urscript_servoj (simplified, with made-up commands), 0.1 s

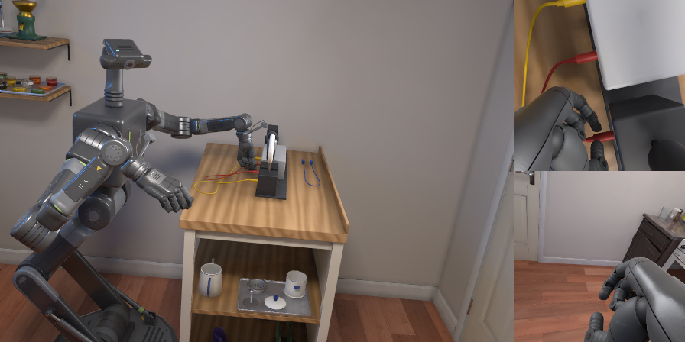R joints -18 61 63 129 74 -87 43, 342 -451 243, 33 26 -91, 88 -42 20, 8, tips 18 31 106, 18 64 108, 6 43 73, -10 40 66, -22 39 59. L joints 38 61 -25 97 69 -92 135, 494 386 61, 44 -61 -66, 18 -66 73, 4, tips 13 -34 105, 18 -60 109, 7 -46 62, -10 -43 56, -22 -42 51. Torso joints 306. Base. Camera 587 -1614 812, -4 94 -35, 99 8 9
right: servoj([-0.3098, 1.0728, 1.0964, 2.2544, 1.2839, -1.5161, 0.7488])
right: rq_move(234)
right: set_thumb([0.018, 0.031, 0.106])
right: set_index([0.018, 0.064, 0.108])
right: set_middle([0.006, 0.043, 0.073])
right: set_ring([-0.010, 0.040, 0.066])
right: set_little([-0.022, 0.039, 0.059])
left: servoj([0.6696, 1.0716, -0.4393, 1.6979, 1.1995, -1.6006, 2.3475])
left: rq_move(245)
left: set_thumb([0.013, -0.034, 0.105])
left: set_index([0.018, -0.060, 0.109])
left: set_middle([0.007, -0.046, 0.062])
left: set_ring([-0.010, -0.043, 0.056])
left: set_little([-0.022, -0.042, 0.051])
set_torso([0.306])
set_base([0.000, 0.000, 0.0000])

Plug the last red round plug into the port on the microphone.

right: servoj([-0.3191, 1.0980, 1.0843, 2.2572, 1.2661, -1.5589, 0.8498])
right: rq_move(231)
right: set_thumb([0.018, 0.030, 0.107])
right: set_middle([0.006, 0.043, 0.074])
right: set_ring([-0.010, 0.041, 0.067])
right: set_little([-0.021, 0.039, 0.060])
left: servoj([0.6629, 1.1200, -0.4235, 1.7875, 1.2336, -1.6358, 2.3240])
left: rq_move(223)
left: set_thumb([0.016, -0.029, 0.106])
left: set_index([0.017, -0.066, 0.108])
left: set_middle([0.007, -0.045, 0.068])
left: set_ring([-0.010, -0.042, 0.059])
left: set_little([-0.022, -0.041, 0.054])
set_base([0.000, 0.000, 0.0008])
